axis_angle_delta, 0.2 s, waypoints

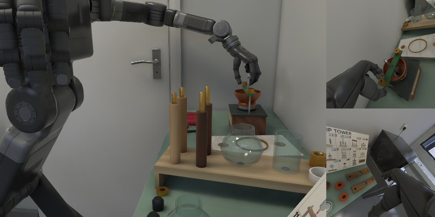R 288 -500 348, 0 0 -100, 50 -87 0, 96, tips 15 -12 123, 21 106 124, 4 106 125, -13 107 122, -28 104 102. L 586 342 187, 5 0 -100, -82 57 -4, 31, tips 15 -24 125, 24 -70 126, 6 -70 125, -10 -40 66, -21 -39 60. Base. Camera 440 -759 377, -15 95 -26, 99 15 -3

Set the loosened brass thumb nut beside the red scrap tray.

right position: 0.0 0.0 0.1
left position: 0.0 0.1 0.1; rotation: 0.00 0.00 -1.00 20.5; gripper: 3.1; thumb: 0.0 0.0 0.0; index: 0.0 0.0 0.0; middle: 0.0 0.0 0.0; ring: 0.0 0.0 0.0; little: 0.0 0.0 0.0
base: 0.0 0.0 0.0
